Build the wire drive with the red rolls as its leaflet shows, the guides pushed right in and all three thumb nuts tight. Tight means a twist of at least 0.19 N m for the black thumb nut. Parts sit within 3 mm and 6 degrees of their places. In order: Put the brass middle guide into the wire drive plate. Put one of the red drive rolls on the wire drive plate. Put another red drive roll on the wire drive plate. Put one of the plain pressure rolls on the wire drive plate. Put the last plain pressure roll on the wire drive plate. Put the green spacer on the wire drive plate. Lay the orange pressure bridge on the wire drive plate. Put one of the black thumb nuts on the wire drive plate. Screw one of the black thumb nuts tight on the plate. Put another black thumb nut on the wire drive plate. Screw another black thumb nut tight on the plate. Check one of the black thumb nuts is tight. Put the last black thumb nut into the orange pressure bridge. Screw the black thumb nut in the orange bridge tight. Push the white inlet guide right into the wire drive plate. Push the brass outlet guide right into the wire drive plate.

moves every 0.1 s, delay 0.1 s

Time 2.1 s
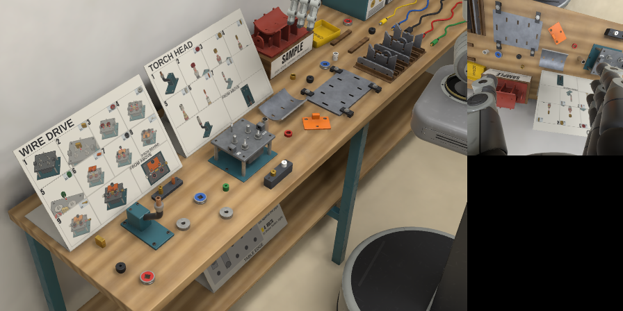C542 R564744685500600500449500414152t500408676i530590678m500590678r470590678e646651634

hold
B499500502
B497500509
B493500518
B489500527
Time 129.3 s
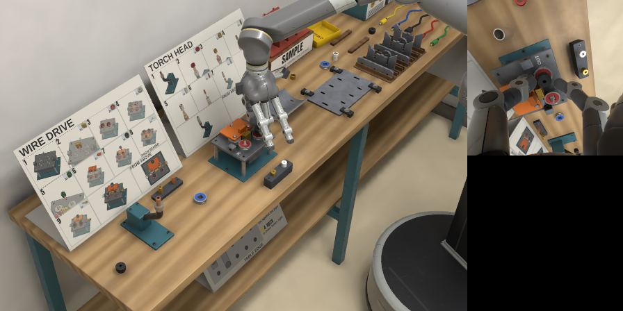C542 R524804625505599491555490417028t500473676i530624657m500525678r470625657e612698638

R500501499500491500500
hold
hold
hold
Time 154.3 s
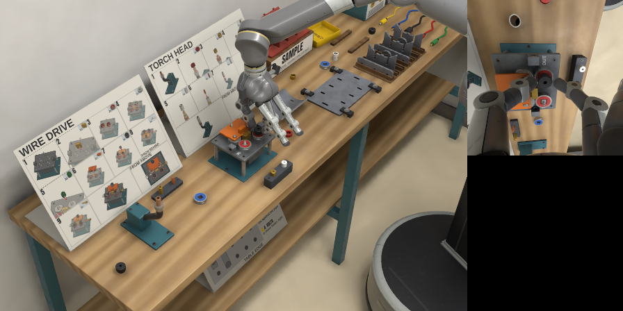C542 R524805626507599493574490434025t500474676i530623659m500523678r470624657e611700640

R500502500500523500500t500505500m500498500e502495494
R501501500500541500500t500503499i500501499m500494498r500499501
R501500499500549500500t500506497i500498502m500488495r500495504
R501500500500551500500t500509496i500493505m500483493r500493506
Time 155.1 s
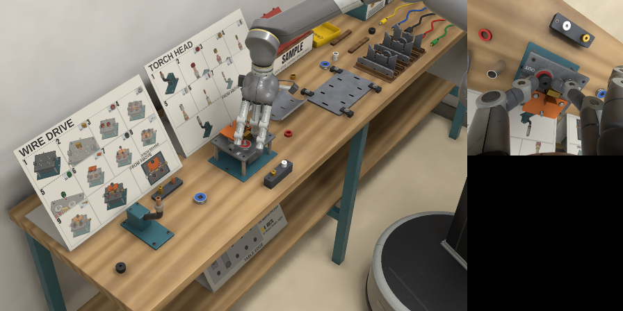C542 R524806626497599490463489408019t500478675i530610669m500520678r470615664e614693633

R500499500501550500500r500492505
R500499500501550500500r500492505
R500500500500550500500i500504498r500492505
R500500500500550500500r500492504
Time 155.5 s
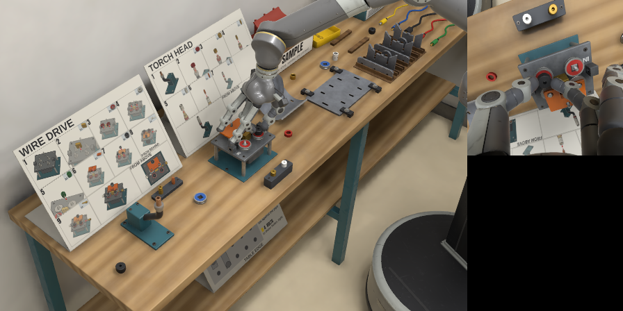C542 R524805626491599496409490460018t500477676i530604673m500519678r470605670e617690624

R501501498500551500500t500510497m500488496r500492504
R501502497501550500500t500507498i500503498m500494499e501509468
R500503496500550499500t500504499i500503498m500498500r500502499
R499505496500550499500i500504497r500507496
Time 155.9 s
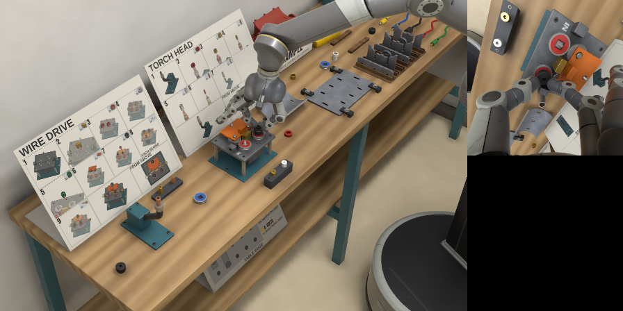C542 R525804626490599504407489535011t500479675i530608670m500513676r470597675e619691612

R498505498500550500500i500505496r500510495
R498505498500550500500r500508496
R498505498500550500500i500501499r500506497
R499505500500550499500i500498501
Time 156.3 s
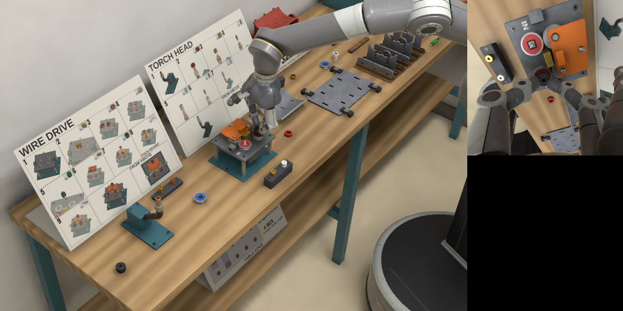C542 R524804626495599509458490590011t500479675i530613667m500514676r470607670e617698602

R499505501500550499500
R499505501501550499500r500501499
R500505501501550499500r500501499
R500505501500547500500
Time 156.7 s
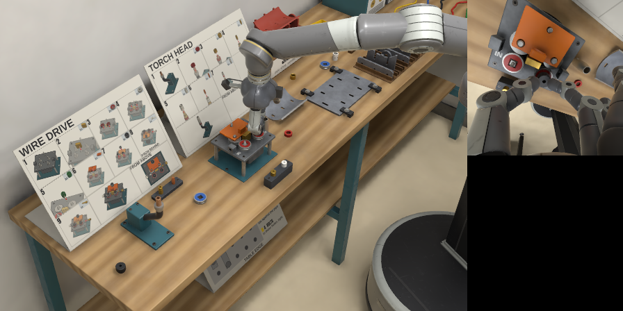C542 R524804625503599510533489594011t500479675i530610668m500514676r470609668e614707597

R501505501500529500500
R501505501500509499500
hold
hold
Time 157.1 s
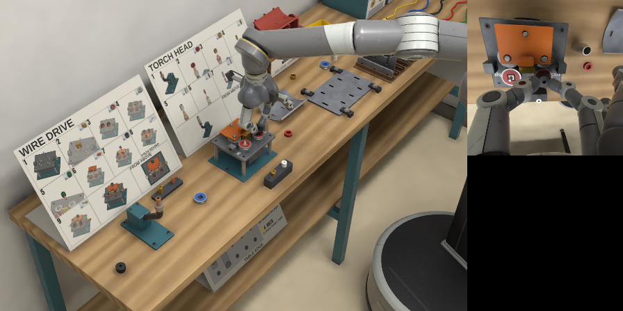C542 R524804626506599508564490576011t500479675i530610668m500514676r470610668e613712596

R502508501497477501500t500502500m500499500
R502510502495455502500t500501500e505482506
R502510501496447501500t500499500m500501500e504482510
R501510501498446499500t500498500m500503501e502486512
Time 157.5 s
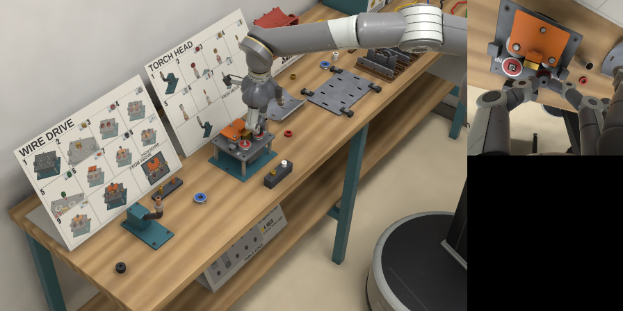C542 R524804626501600505527495596012t500478675i530610668m500514675r470610668e614707597

R501510500500446499500t500497500m500504501
R502509500500449499500t500497500m500505501
R502506501500468499500m500503501
Rm500501501
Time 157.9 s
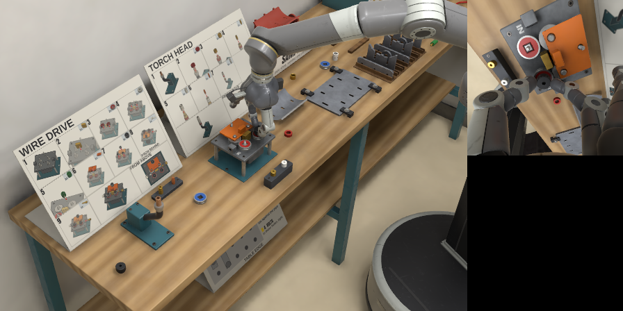C542 R524806626497600504454495589022t500474676i530610668m500520676r470610668e615700603

R500502499500498500500t500500499
hold
hold
R500500500t500501500
Rm500499500
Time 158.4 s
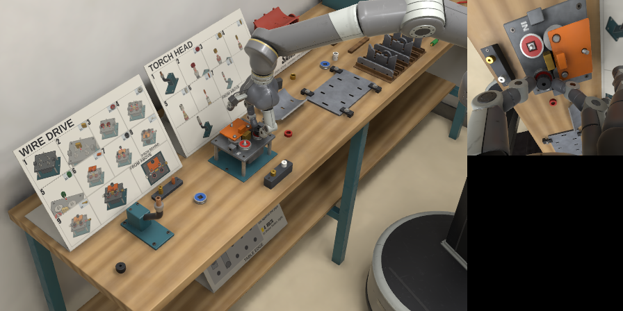C542 R524807626497600504450495587024t500473675i530610668m500520677r470610668e615700604

hold
R501500499m500498499
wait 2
Rm500497499
hold
Rt500503501i500514489m500503502r500515489
hold
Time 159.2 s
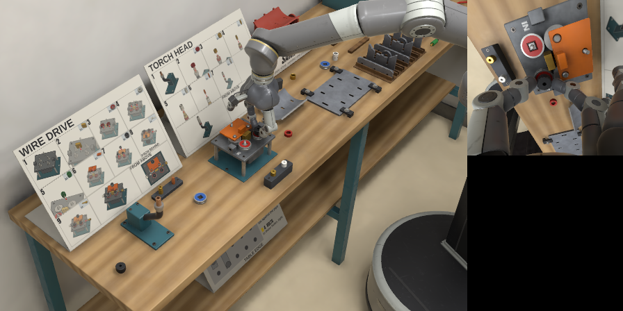C542 R524807626497600504450495587024t500474675i530610668m500521677r470610668e615700604

Rt500503501m500503501
R499500500t500505498i500502498m500490497r500501499
Rt500512495i500494505m500478491r500496503
Rt500519492i500492506m500469486r500493506
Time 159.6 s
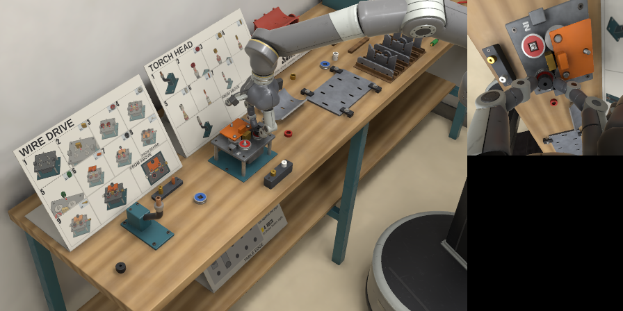C542 R524807625497600504450495587023t500476676i530623658m500522678r470624658e615700604

R500500500500506500500i500492506m500472487r500492506
R500499500500517500500t500520492i500492506m500471487r500492506
R500499500500524500500i500492505r500492506
R500499500500526500500i500492505r500492505
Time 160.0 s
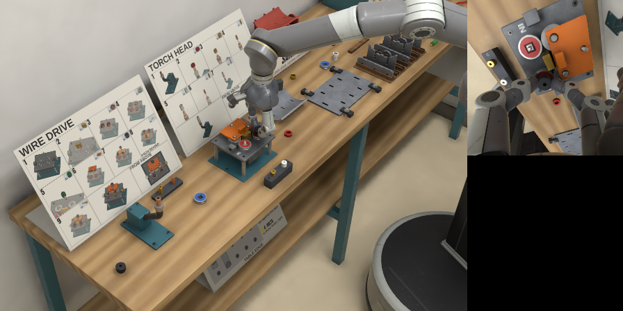C542 R524807625498600504461495592019t500477675i530614665m500520677r470615665e615701603

R500499500500526500500i500492505r500492505
R499500500500527500500i500492504r500492505
R500500500500527500500i500493504r500492505
R500500500500526500500i500493504r500492504
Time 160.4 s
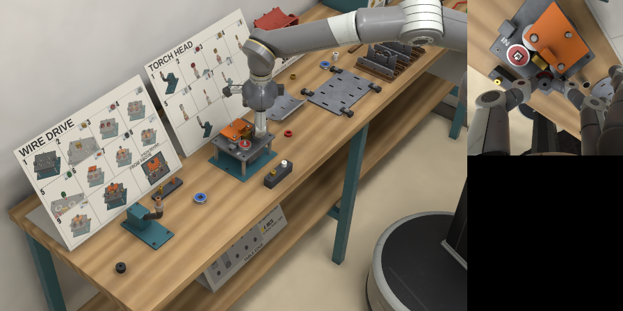C542 R524807625500600505500495600018t500477675i530604671m500519677r470606671e614704600

R500500500500526500500
R500500500500527500500i500494503
R500500500500527500500r500496501
R500500500500527500500
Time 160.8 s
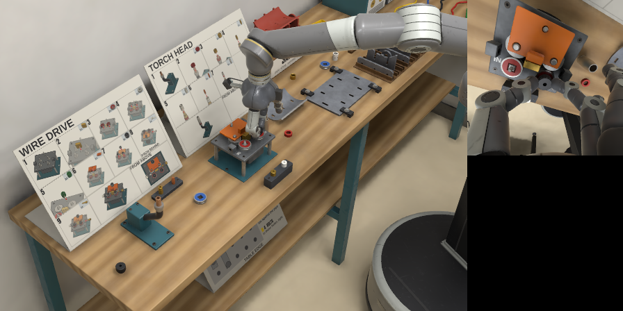C542 R524807625502600504539495592019t500477675i530598675m500519677r470598675e614708598

R499500501501521500500
R498500502501510500500
hold
hold
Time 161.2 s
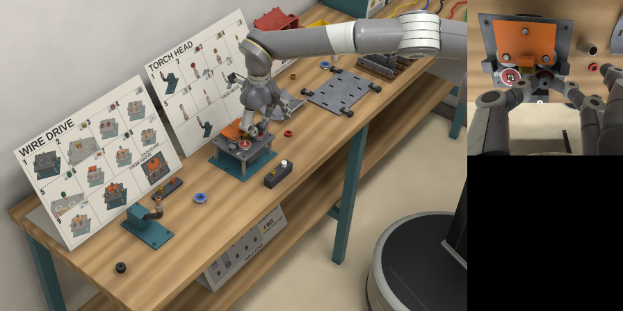C542 R524807625503600504564495577018t500478675i530595676m500519677r470594676e613710596

Rt500514495m500478491
Rt500505499m500492498
Rt500499500m500501500
Rt500498500m500502500
Rt500498500m500502500
hold
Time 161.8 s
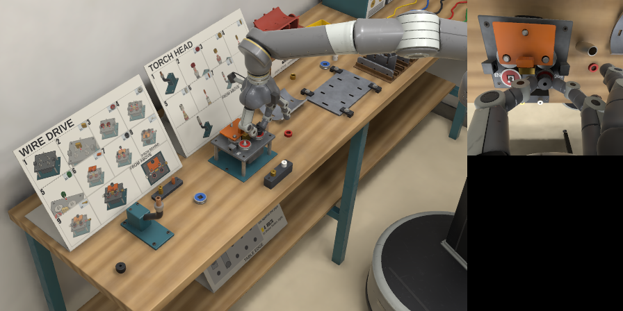C542 R524807625503600504564495576023t500475676i530595676m500522678r470594676e613710596

Ri500502499m500501500r500502499
hold
Rt500499499
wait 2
R501499500499482500500
R500499500499465500500i500508496m500501500r500509496
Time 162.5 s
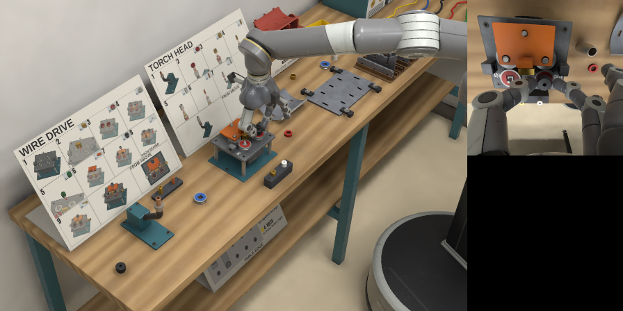C542 R524807625503600504561495579025t500474675i530596675m500523678r470596675e613711596

R500499501500459500500t500500501i500515492r500518490
R500500500500459500500t500499501i500517490m500502500r500517490
R500500499500459500500i500514491r500514491
R500500500500461500500i500512492r500510493
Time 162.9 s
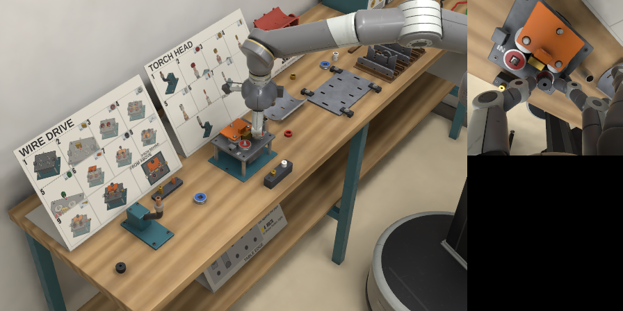C542 R524807625501600505503495600027t500473675i530611667m500524678r470612666e614705600

R500499501500477500500i500510493r500508494
R500499500500493500500i500507495r500507495
Rr500505496
Ri500502498
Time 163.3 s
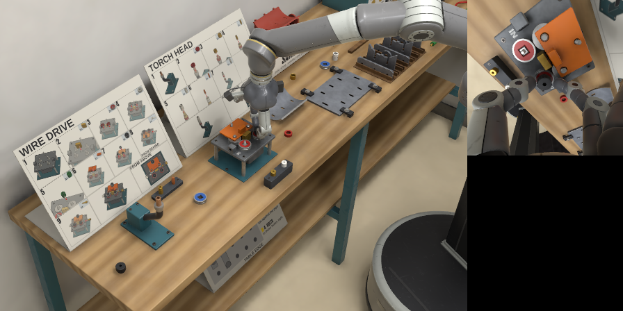C542 R524807625499600505473495596028t500473676i530623658m500525678r470623659e615702602

Rt500504500m500497500r500501499
Rm500496500r500501499
Rt500504500
Rt500499500m500496500
Rt500501500m500501500
Rt500508497i500501499m500489496r500497502
Rt500516494i500498502m500478491r500493506
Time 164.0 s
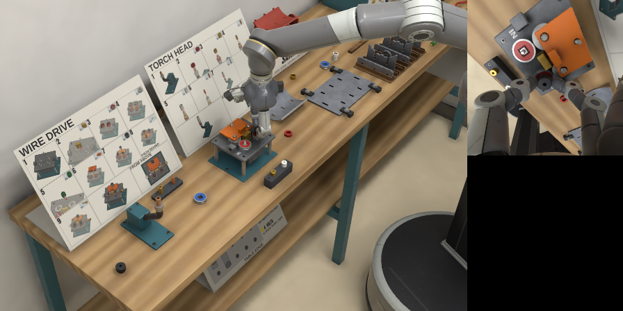C542 R524807625499600505474495596023t500475676i530622660m500522678r470624657e615702602

Rt500521491i500494505m500470486r500493506
R500500501500502500500t500520492i500492507r500492506e501502496
R500500501500511500500i500491506r500492506
R500500500500520500500i500493505r500492506
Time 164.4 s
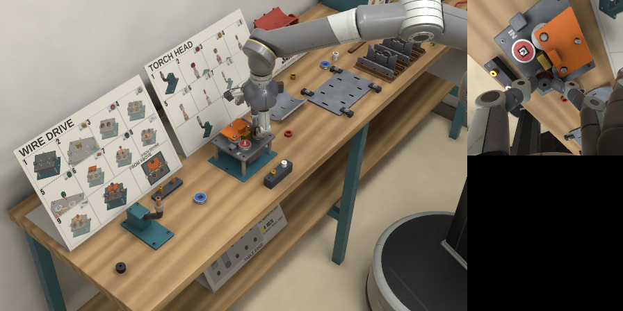C542 R524807625499600505477495597018t500477675i530614666m500519677r470616664e615702602

R500500500500524500500i500493505r500492505
R501500500500525500500i500492505r500492505
R501500500500526500500i500495503r500492505
R501499500500525500500i500499500r500492505
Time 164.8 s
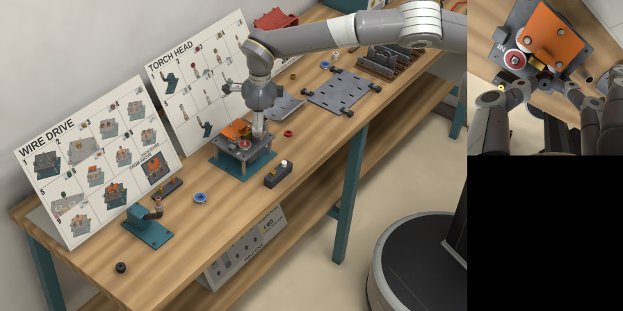C542 R524807625501600504514495599018t500477675i530605672m500519677r470606670e614705599

R500500501500525500500i500498501r500492504
R499500501500525500500
R500500501500525500500i500495502
R499500501501524500500r500497501
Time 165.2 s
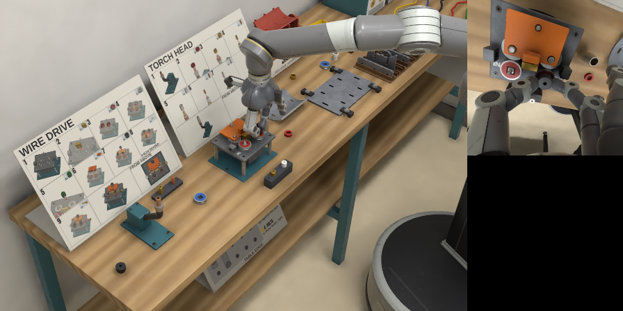C542 R525807625503600503549496587018t500478675i530603673m500519677r470597675e614708597

R498500502501515500500i500497501
Ri500495502
hold
hold
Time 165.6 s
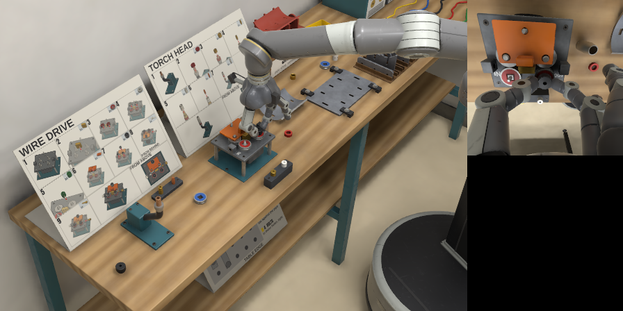C542 R525807625503600504564495577018t500478675i530597675m500519677r470595676e613710596

Rt500515495m500478491
Rt500505499i500501500m500492498
Rt500499500i500502499m500501500
Rt500498500m500502500
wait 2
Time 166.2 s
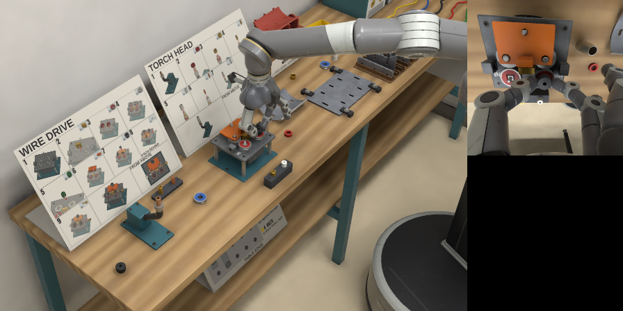C542 R524807625503600504564495576023t500475676i530597675m500521677r470595676e613710596

hold
Rt500500499
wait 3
R500499500500481500500
R500499500500461500500t500501500
R500499500500455500500
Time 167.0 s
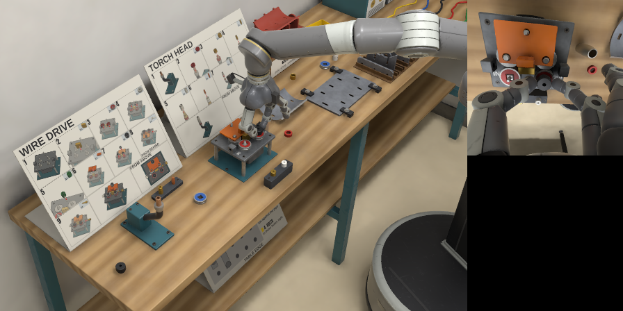C542 R524807625503600504555495584024t500474675i530597675m500521677r470595676e613710597

R500500500500458500500
R500500500500475500500
R500500500500492500500
hold
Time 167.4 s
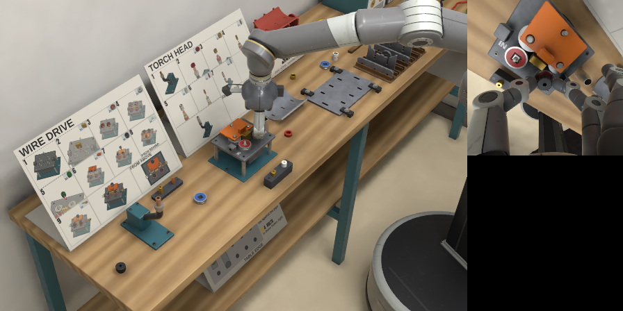C542 R524807625500600505501495600024t500474675i530597675m500522677r470595676e614704600

hold
Rt500499501i500527482m500501501r500529481
R500499500t500506499i500524485m500489497r500526484
Rt500514495i500513492m500478491r500515491
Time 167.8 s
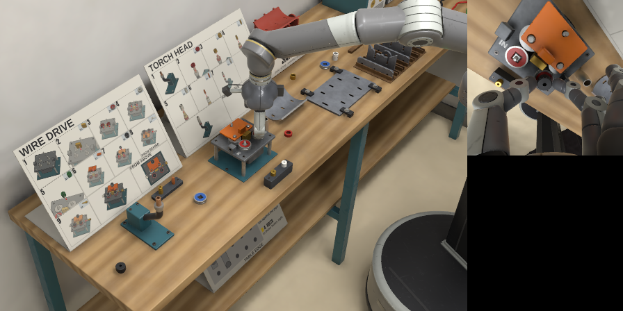C542 R524807625500600505500495600025t500474675i530610668m500522678r470609669e614704600

Rt500520492i500493505m500470486r500494504
R500499500499505500500i500492506m500472487r500492506
R500499500500514500500t500519493i500492505m500472487r500492505
R500499500500520500500i500492505r500492505
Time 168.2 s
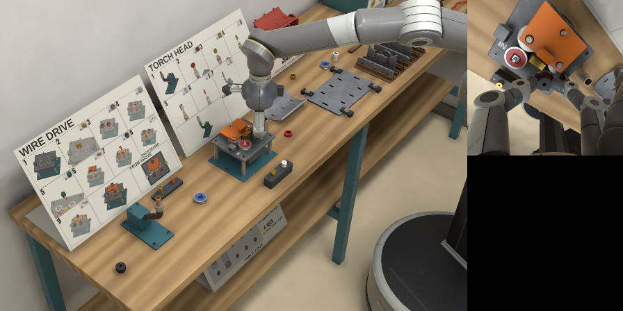C542 R524807626501600505506495600018t500476675i530611667m500518677r470611667e614705600

R500499500500522501500i500492505r500492505
R501499500500523500500i500492505r500492505
R501499500500523500500i500492504r500492504e499510492
R500500500500523500500i500493503r500493504
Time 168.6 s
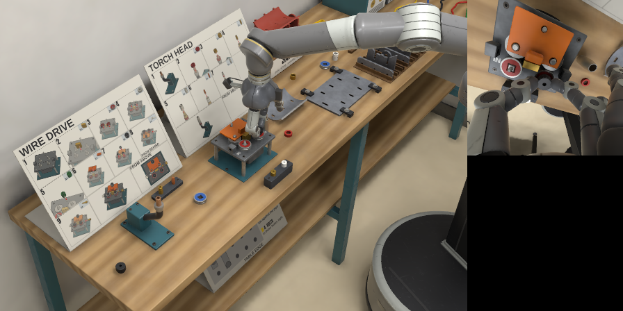C542 R524807626502600504539495592019t500476675i530602673m500519677r470602673e614707598

R500500500500523500500i500495502r500494503
R501500499500518500500i500496502r500496502
R502500498500509500500
hold
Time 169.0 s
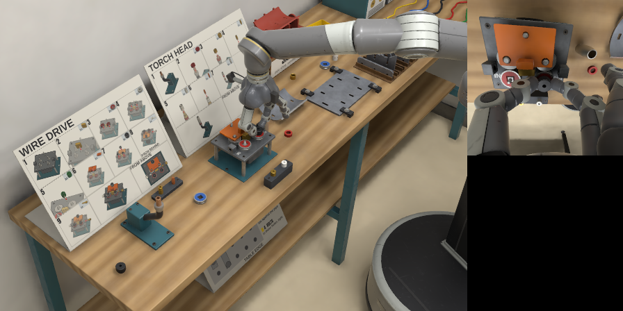C542 R524807626503600504564495577018t500477675i530596676m500518677r470596676e613711596

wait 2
Rt500510497m500485495
Rt500501500m500499500
Rt500498500m500501500
Rt500498500m500502500
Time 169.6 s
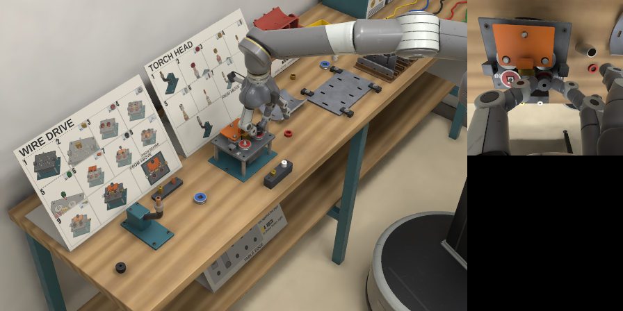C542 R524807626503600504564495576020t500476675i530595676m500520677r470595676e613711596

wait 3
Rm500499499
hold
hold
R500499500500480500500
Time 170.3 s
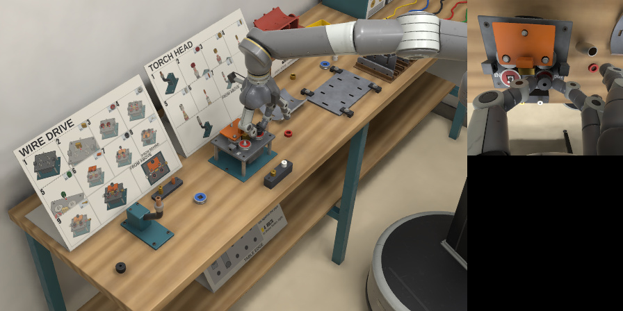C542 R524807625503600504564495576024t500474675i530595676m500521677r470595676e613711596

R500499500500461500500
R500499500500455500500
R500500500500458500500
R500500500500475500500
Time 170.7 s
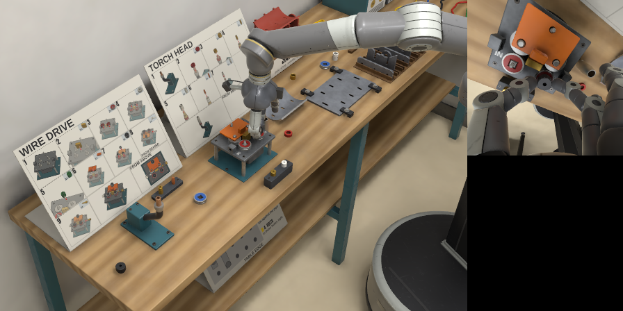C542 R524807626501600505514495599024t500474675i530595676m500521677r470595676e614707598

R500500500500492500500t500501500
hold
hold
Rt500499500i500530480m500502501r500530481
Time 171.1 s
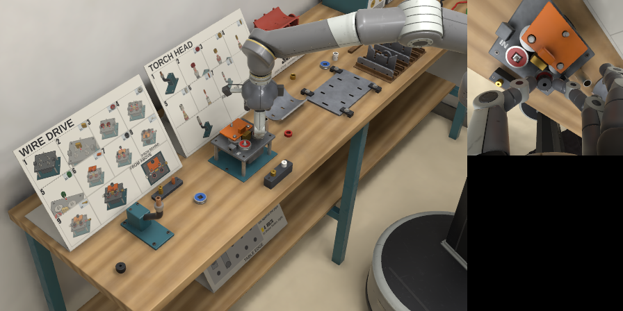C542 R524807625500600505500495600024t500474675i530595676m500521677r470595676e614705600

Rt500506498i500527483m500491498r500527483
R500499500t500514495i500516491m500480492r500515491
Rt500520492i500494504m500471487r500495504
R500499500500505500500t500519493i500492506m500473488r500492506
